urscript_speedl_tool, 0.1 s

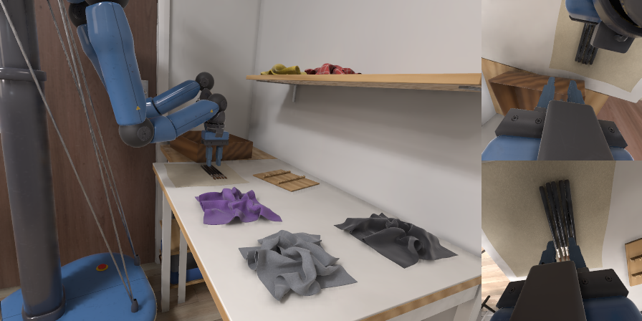R -81 288 1042, 0 100 0, 91 0 42, 28. L -99 208 1174, 20 97 10, -88 22 -41, 28. Base. Camera 336, 2 25 97, 100 -8 0

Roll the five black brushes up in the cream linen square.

speedl(in_tool([-0.092, 0.115, 0.006, 0.00, 0.00, 0.00]), a=5) # right
rq_move(180) # right
speedl(in_tool([0.067, -0.056, 0.104, -0.44, 0.02, 0.00]), a=5) # left
rq_move(178) # left
set_base([0.000, 0.000, 0.00])
